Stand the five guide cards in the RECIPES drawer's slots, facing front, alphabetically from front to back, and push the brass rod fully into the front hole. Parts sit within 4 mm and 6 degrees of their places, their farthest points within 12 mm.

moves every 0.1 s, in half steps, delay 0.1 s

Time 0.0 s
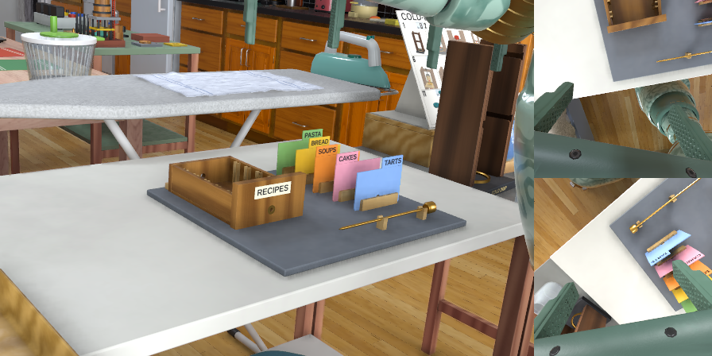C517 R586533538500600500403500475110e659477537 L511523491500600500597500525110e487491426

hold
B500501503
B501503511
L499500499 B502506521
B502509531
L499500499 B503512541
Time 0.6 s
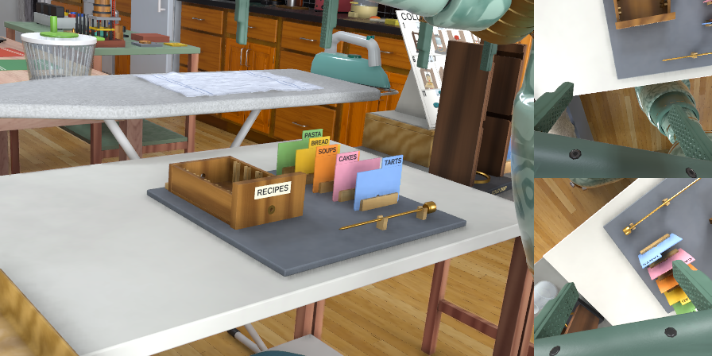C517 R580533536500600500404500471110e654477538 L507523486500600500596500529110e486491421

R500498497 B504514550
B504516558
B504518564
B505520570
B505521574
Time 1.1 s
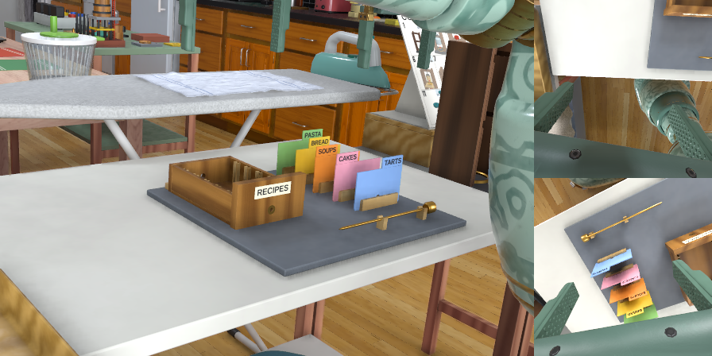C517 R551533523500600500413500451110e625477541 L490523458500600500587500549110e484491393

B505522576
B505522577
B505522578
B505522576
B505521573
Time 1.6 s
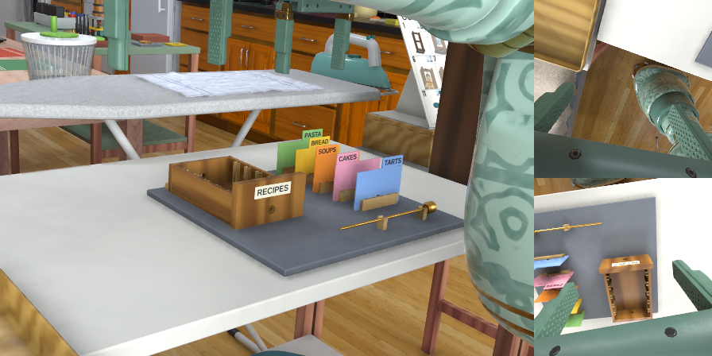C517 R516533496500600500431500428110e582477534 L477523416500600500569500572110e490491352

B504519567
B504518562
B504516555
B503513547
B503510537
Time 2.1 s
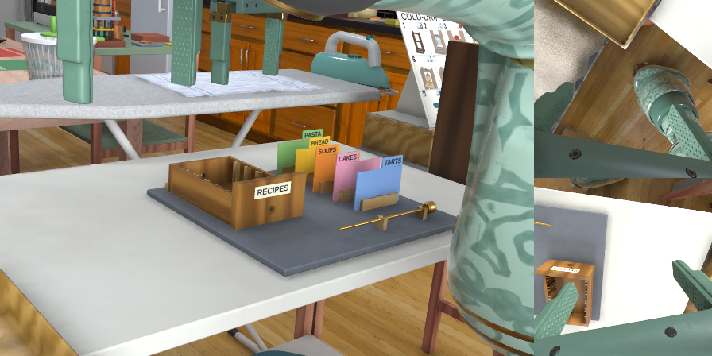C517 R495533466500600500450500413110e548477519 L476523380500600500550500587110e505491319

B502507527
B501505517
hold
hold
hold
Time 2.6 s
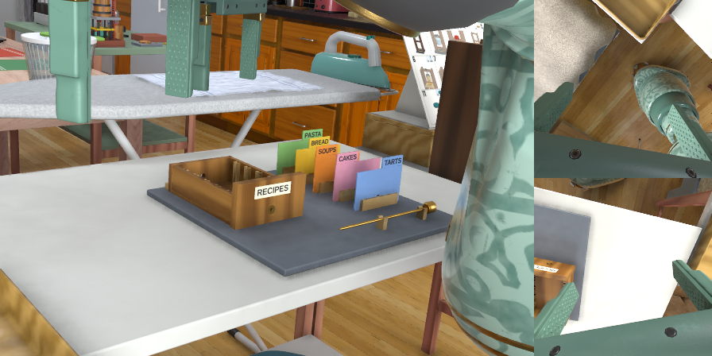C517 R490533457500600500457500410110e537477512 L477523369500600500543500590110e512491309

hold
hold
hold
E493501
E473502
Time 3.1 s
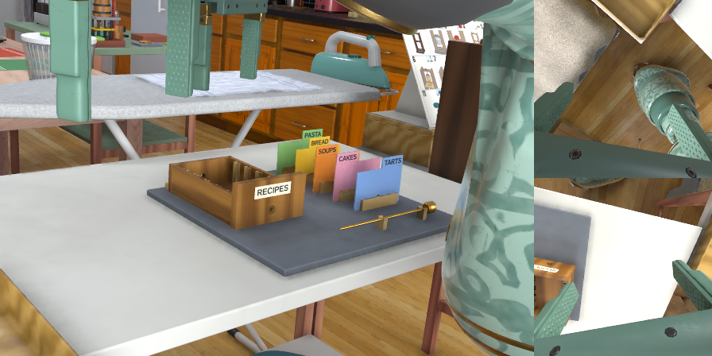C517 R490533457500600500457500410110e537477512 L477523369500600500544500590110e512491309

E442504
E409507
E381509
E361511
E352512
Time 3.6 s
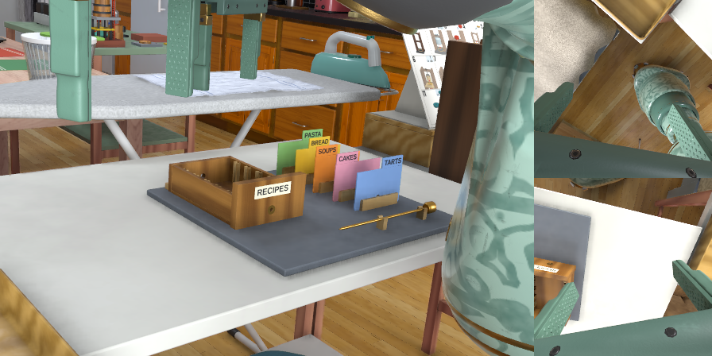C517 R490533457500600500457500410110e537477512 L477523369500600500544500590110e512491309

E356512
E370510
E395508
E428506
hold
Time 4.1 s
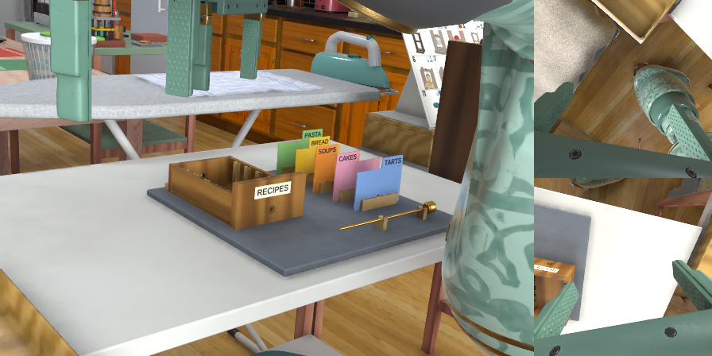C517 R490533457500600500457500410110e537477512 L477523369500600500544500590110e512491309

hold
hold
hold
hold
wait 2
R506500507500504500460
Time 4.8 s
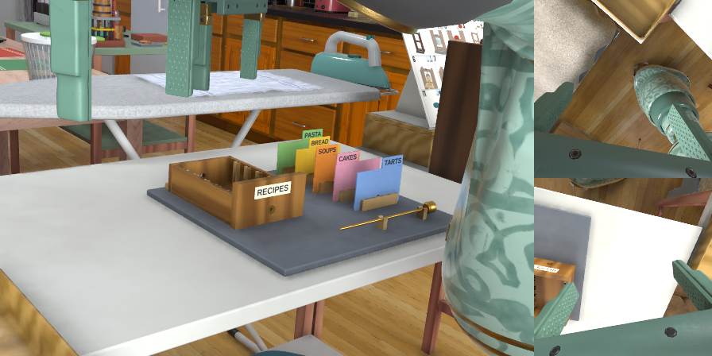C517 R490533457500600500457500410110e537477512 L477523369500600500544500590110e512491309

R515502517500510500460
R526504532500520500460
R534506544500528500460
R541508553500532500476
R546510557500536500500
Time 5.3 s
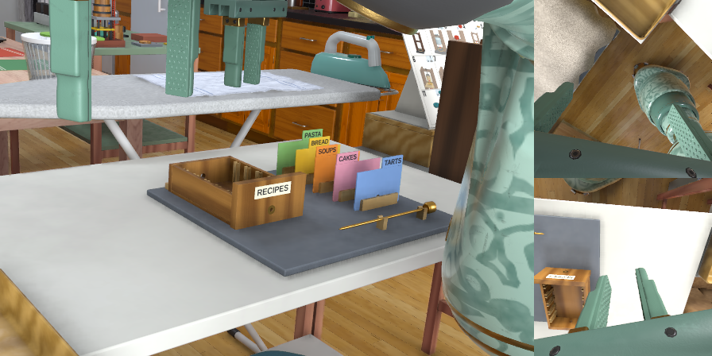C517 R496535465500600500442500419028e541478519 L477523369500600500544500590110e512491309

R548510558500536500500
R548510558501536498500
R548512558501538498500
R548512558501538498500
R545512559500536500500
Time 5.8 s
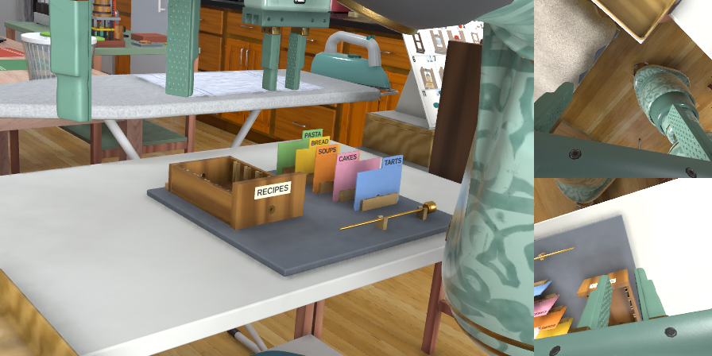C517 R509538481500600500417500444028e552481536 L477523369500600500544500590110e512491309

R545514559500536500500e554524549
R548514558501536498500
R546514557501536498500
R546516557500538500500
R546518557500538500500
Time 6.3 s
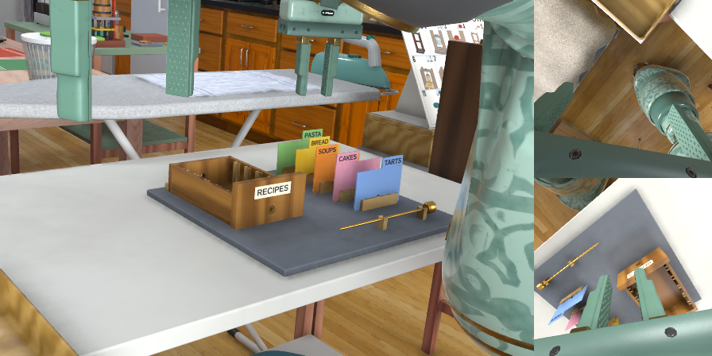C517 R522542497500600500403500476028e568486550 L478523369500600500544500590110e512491309

R546518557501536498500
R547518555501536498500
R545520554500536500500
R544522556502536501500
R544524556503536499500
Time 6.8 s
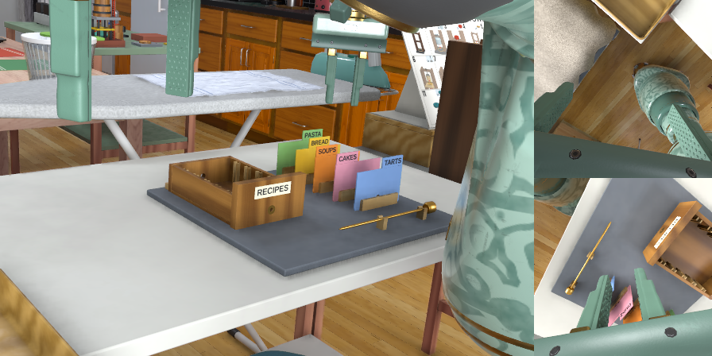C517 R534547513500600500401500512028e588491559 L477523369500600500544500590110e512491309

R545526554501536498500
R543528554500538500500
R544530552500538500500
R542532551500536500500
R542536551501536498500
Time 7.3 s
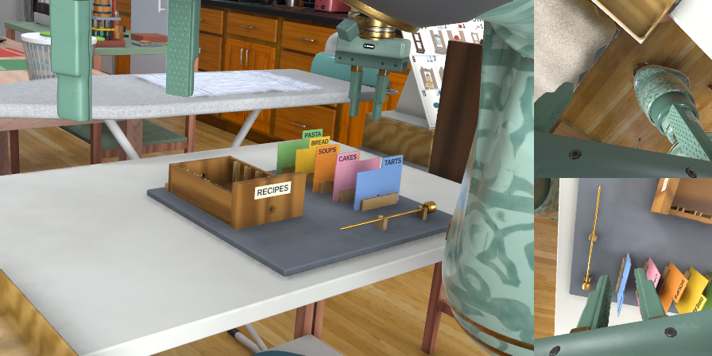C517 R546555528500600500411500546028e609496561 L478523369500600500544500590110e512491309

R538540550503536499500
R536542544502536501500
R533544541500534500500
R527542534500530500500
R520530525500522500500
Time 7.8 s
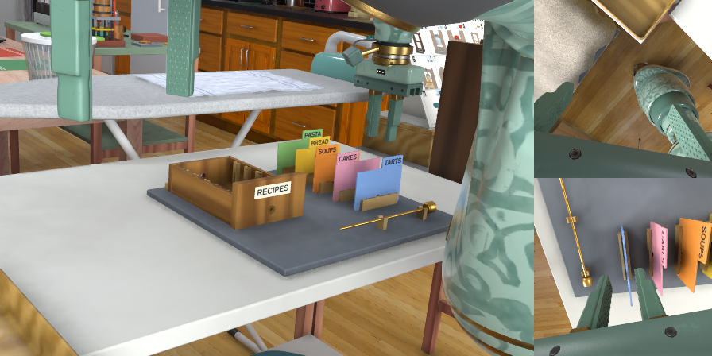C517 R555566539500600500429500571028e624499560 L478523369500600500544500590110e512491309

R512518513500512500500
R507508505
hold
hold
hold
R498510499
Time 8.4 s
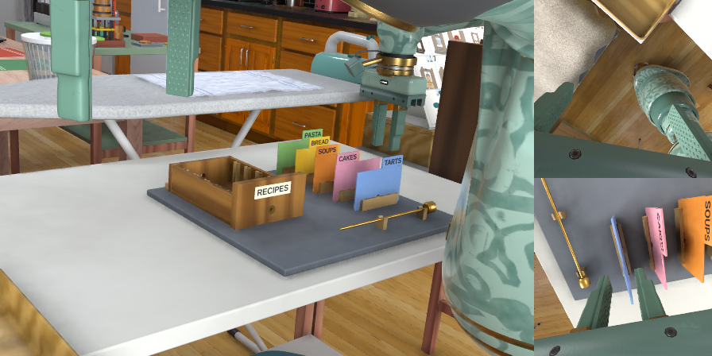C517 R559571543500600500438500578028e627500559 L478523369500600500544500590110e512491309

R498522499500502500494
R499540497
R497554497
R499558497
R501552498
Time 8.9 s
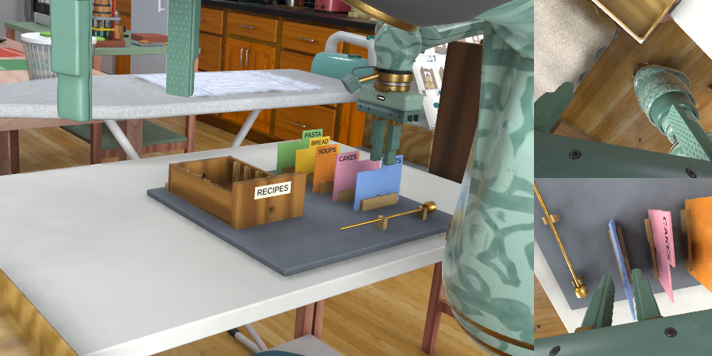C517 R558579542501600500438500579022e625502559 L478523369500600500544500590110e512491309

R501540498
R500526500
R500512500
hold
hold
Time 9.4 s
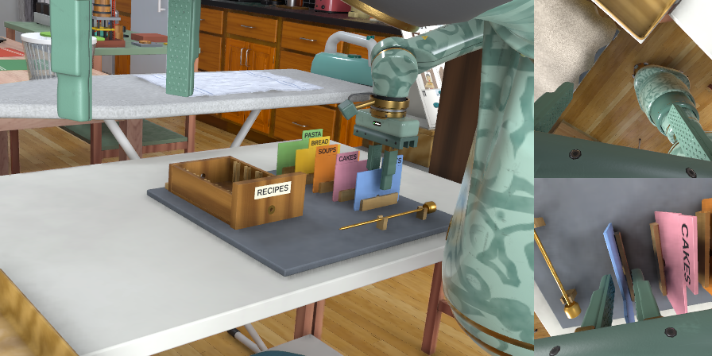C517 R558589542500600500438500579022e622505560 L478523369500600500544500590110e512491309

R500498500500500500478
hold
hold
hold
R500498500
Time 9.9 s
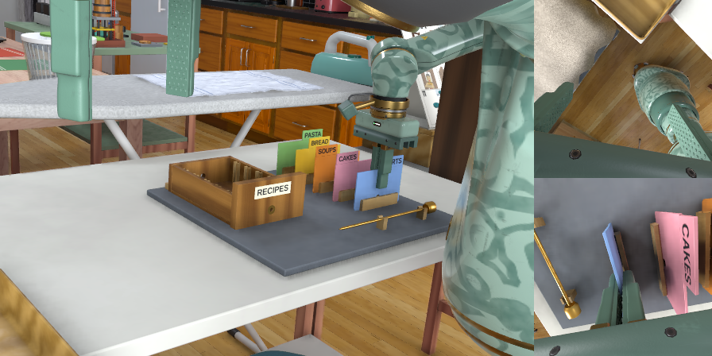C517 R558589542501600500438501579003e622505560 L478523369500600500544500590110e512491309

R500488500
R500470500
R501446498
R498424499
R485412500
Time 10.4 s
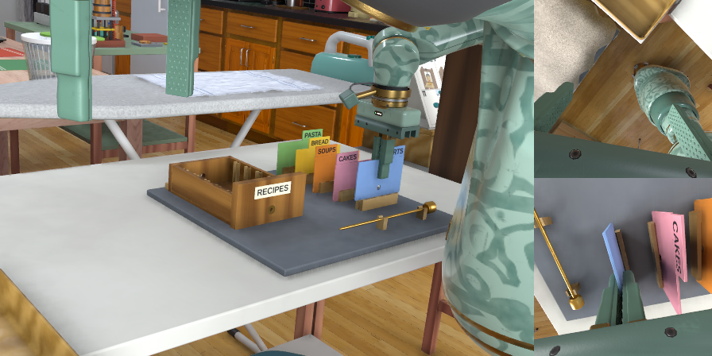C517 R558582542500600500438500579003e624503559 L478523369500600500544500590110e512491309

R468408500
R441428502e444482510
R417452504501500496500
R403474505
R397490504503498497500
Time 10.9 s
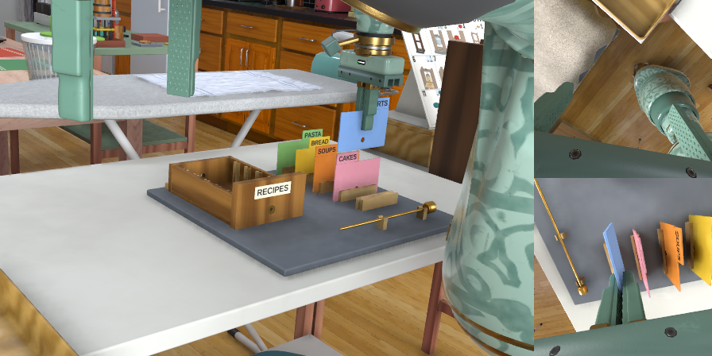C517 R546562543502600500438501579003e614498561 L478523369500600500544500590110e512491309

R396498506
R396498506503500499500
R396500506503500499500
R396500506503500499500
R397500504503500499500
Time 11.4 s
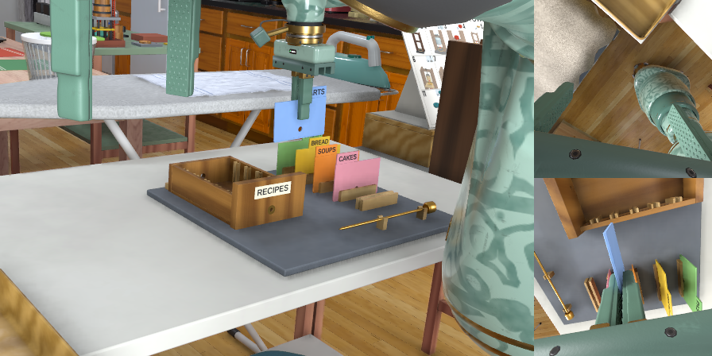C517 R517561544505600502438502578003e585498558 L478523369500600500544500590110e512491309

R397500504504500500500
R396504506504500500500
R403510507504500500500
R424534506
R448556505
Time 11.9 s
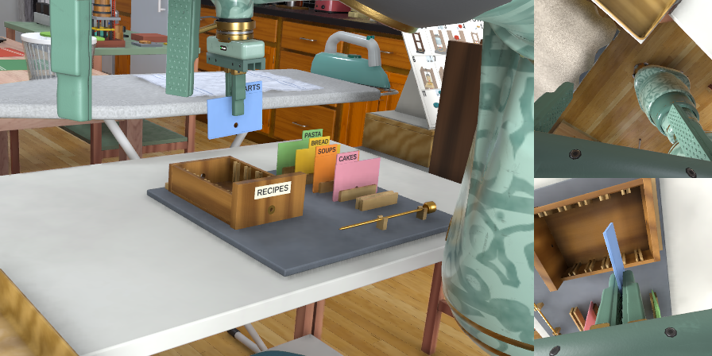C517 R489562546508600504438502579003e557498543 L477523369500600500544500590110e512491309

R475554503
R493536502
R501518503
hold
hold
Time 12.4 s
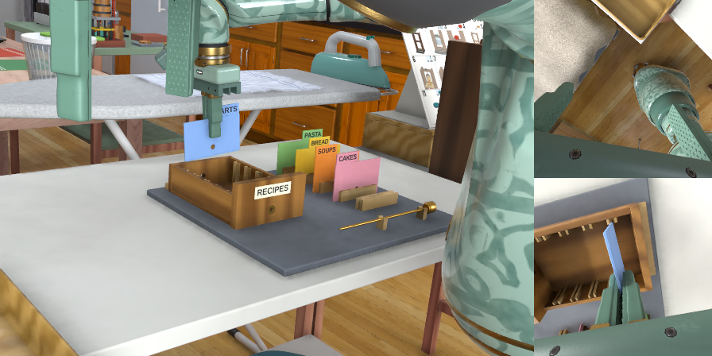C517 R482572546507600505438500578003e549505534 L478523369500600500544500590110e512491309

hold
R503512499501500498500
R501522498
R497520497501498498500
R498516495
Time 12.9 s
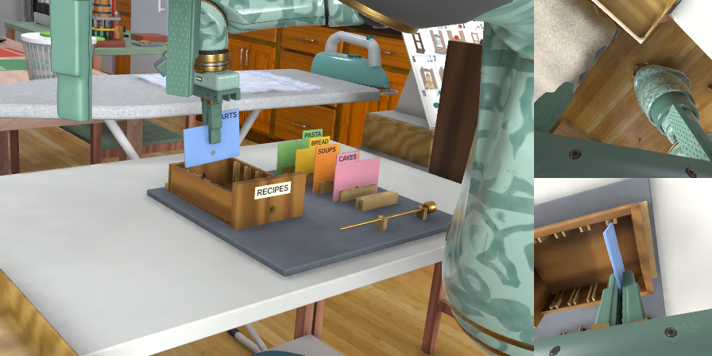C517 R482576546508600505438501578003e548506533 L478523369500600500544500590110e512491309

R501516498497500503500
R502518501495500507500
R503524503494500509500
R503528503494500509500
R504534501496500505500
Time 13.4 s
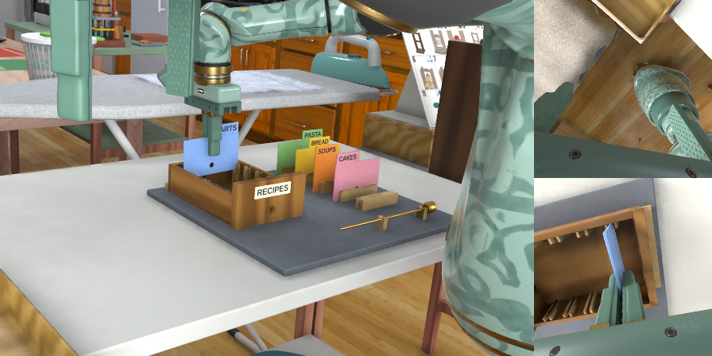C517 R482581546504600502437501578003e549510534 L478523369500600500544500590110e512491309

R502534501497500503500
R500524500
R500514500
R502506501
hold
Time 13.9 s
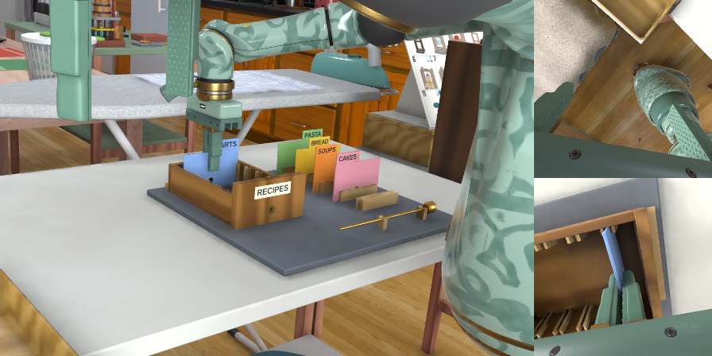C517 R482588546501600500437501578003e550514534 L478523369500600500544500590110e512491309

hold
R502502501500500500510
R502502501500500500508
hold
hold
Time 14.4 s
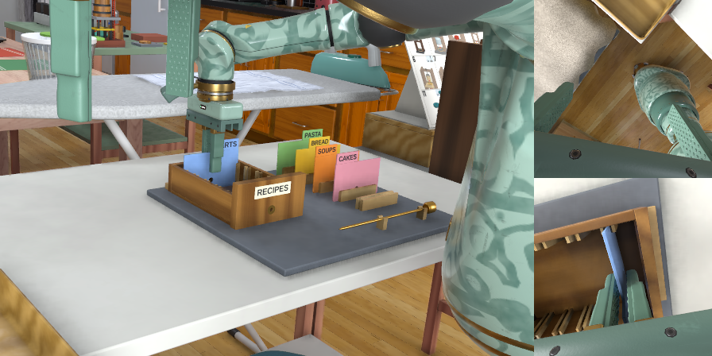C517 R482588546501600500437501578011e550514534 L477523369500600500544500590110e512491309

hold
R501488498
R500474500
R502450501
R506430500500500500517
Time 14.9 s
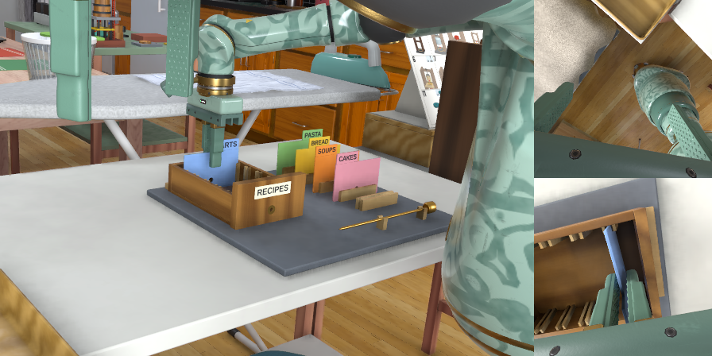C517 R482584546501600500437501578011e551513535 L477523369500600500544500590110e512491309

R527428507
R551438514
R575462521
R589490525
R595504527
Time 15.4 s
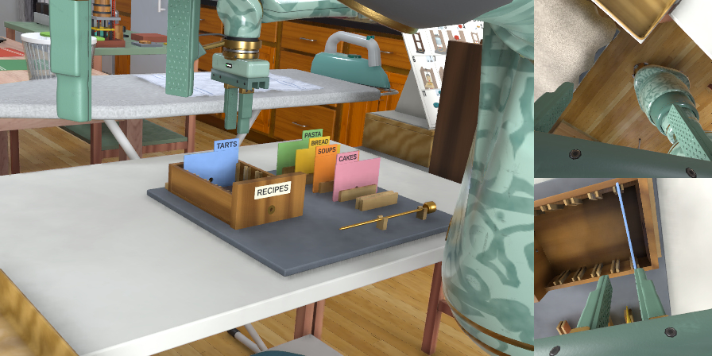C517 R495569550501600500437500578028e563503547 L477523369500600500544500590110e512491309

R595508527
R597508528
R598506528
R598506528500502500500
R595508527
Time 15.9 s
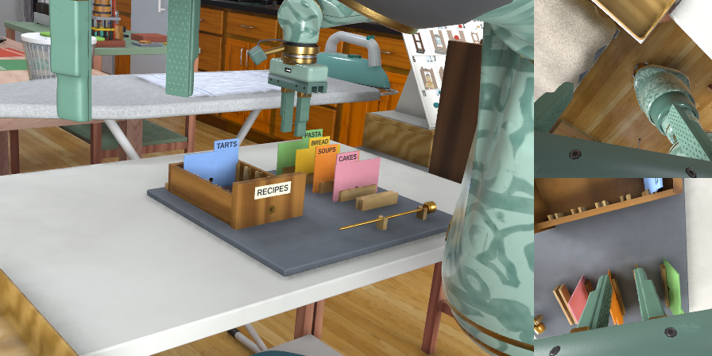C517 R520571557500600500437500578028e589502559 L478523369500600500544500590110e512491309

R588506527
R575504521
R554504515
R533502509
R516500504
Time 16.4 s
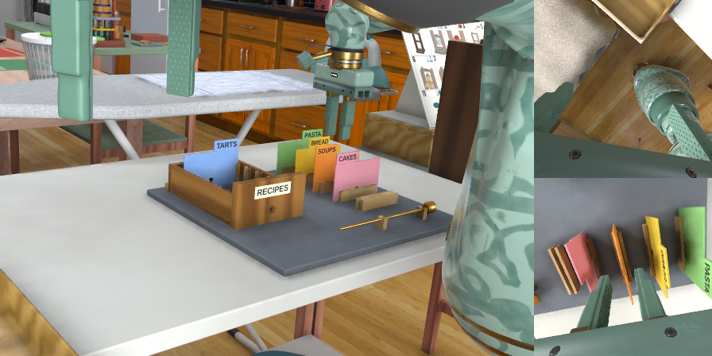C517 R540572563500600500438500578028e610501561 L478523369500600500544500590110e512491309

hold
hold
hold
R500508500
R500520500500500500494
R500536500
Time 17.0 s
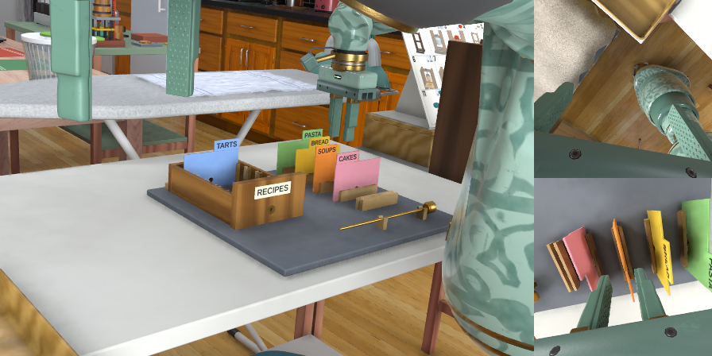C517 R541574563501600500438501578025e611501561 L478523369500600500544500590110e512491309

R500550500
R502554501
R502548501
R500536500
R500524500500498500500
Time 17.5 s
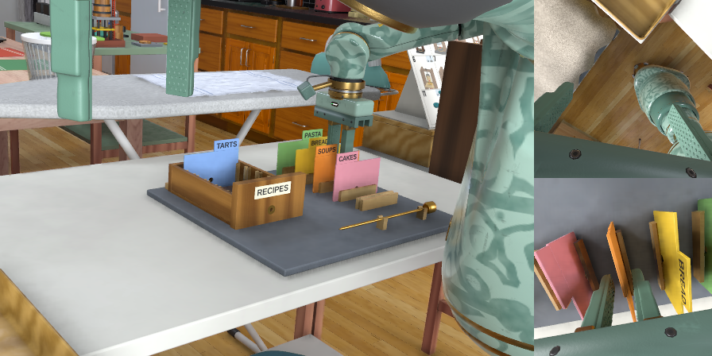C517 R541587563501600500438501578022e609506561 L478523369500600500544500590110e512491309

R500512500
hold
hold
R502498501500500500478
hold
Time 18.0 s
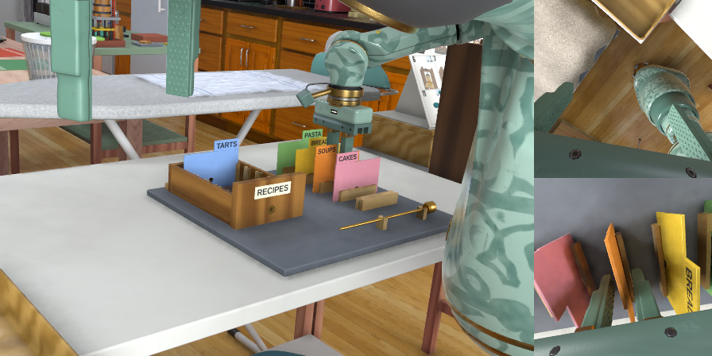C517 R541589563501600500437501578020e608507561 L478523369500600500544500590110e512491309

hold
hold
R500498500
R501488498
R501474498
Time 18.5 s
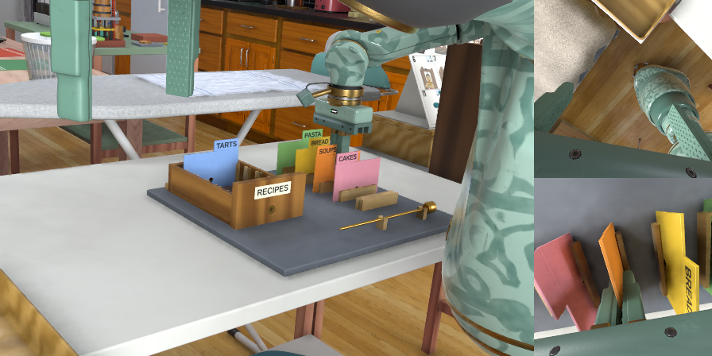C517 R541589563501600499437501578003e608507561 L478523369500600500544500590110e512491309

R500450500
R498428499
R490414494
R477412489
R452426479
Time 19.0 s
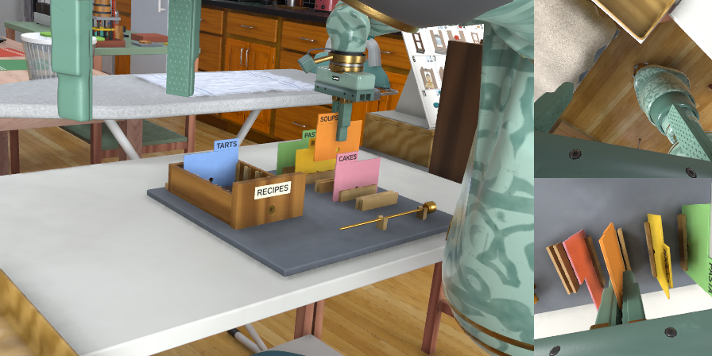C517 R539571563500600500437500578003e610502561 L478523369500600500544500590110e512491309

R433446469501500496500
R418470463502500494500
R412488461504500495500
R412496461
R410498460503500499500
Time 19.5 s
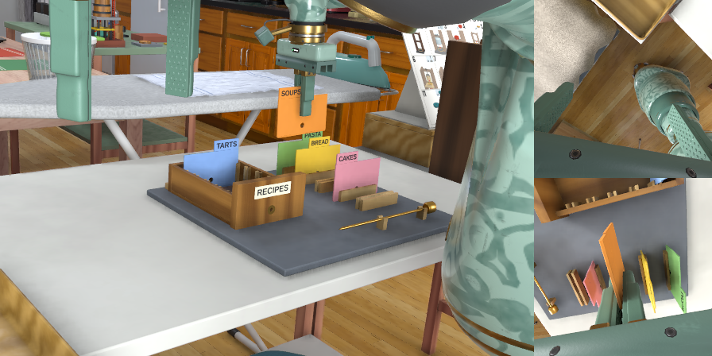C517 R519561554505600502438502578003e591499560 L477523369500600500544500590110e512491309

R410500460503500497500
R410500460503500497500
R412506461505500498500
R418516463505500498500
R440538472
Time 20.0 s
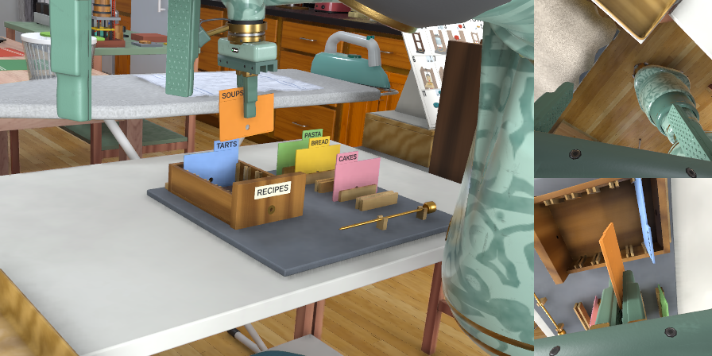C517 R494562543508600505438501578003e564499548 L477523369500600500544500590110e512491309

R462556483
R483550495
R496534500
R502516501
hold
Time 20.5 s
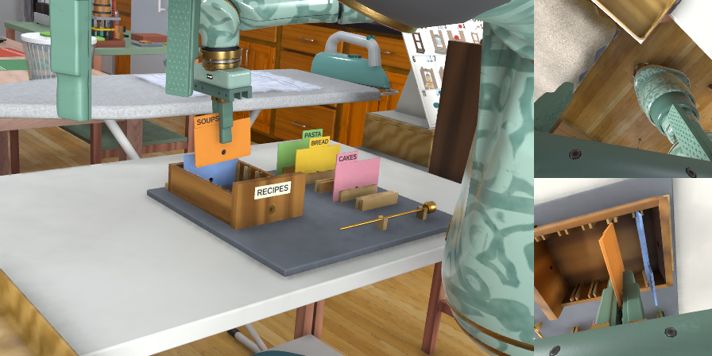C517 R487573540508600505438501578003e554505539 L477523369500600500544500590110e512491309

hold
hold
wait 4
R502508501
R500516500
R499516497
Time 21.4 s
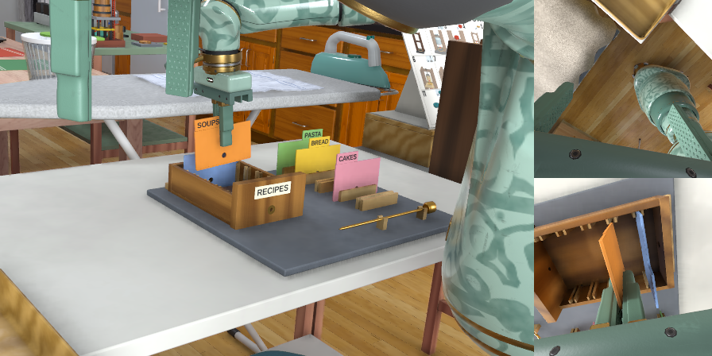C517 R487575540508600505438501578003e554506540 L478523369500600500544500590110e512491309

R497514497
R498514499497500503500
R502518501495500507500
R504524501494500509500
R504528501493500508500
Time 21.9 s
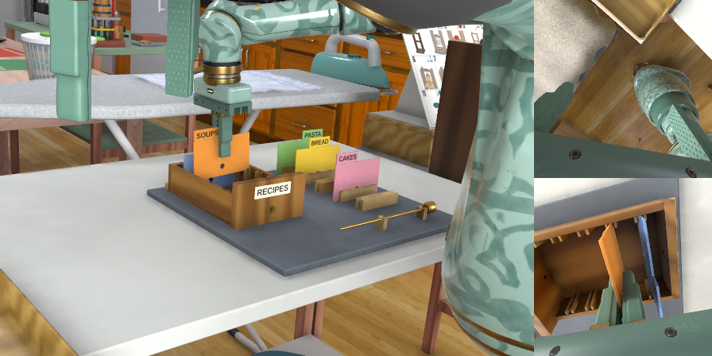C517 R487580539505600503438501578003e554509540 L477523369500600500544500590110e512491309

R504534501
R501534503499500504500
R500526500
R500514500
hold
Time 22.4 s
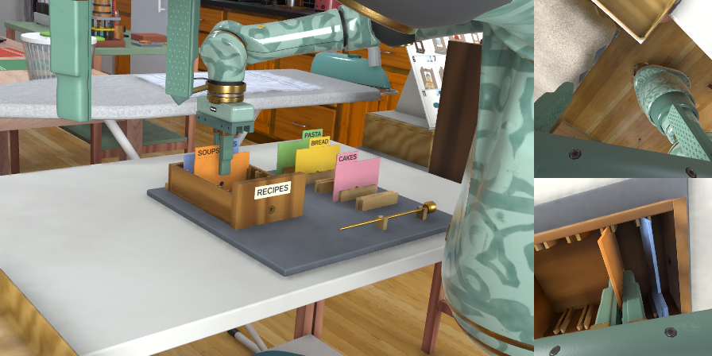C517 R487588540502600500438501578003e557514540 L477523369500600500544500590110e512491309

R502502501
hold
hold
R503502499500500500510
R503502499500500500508
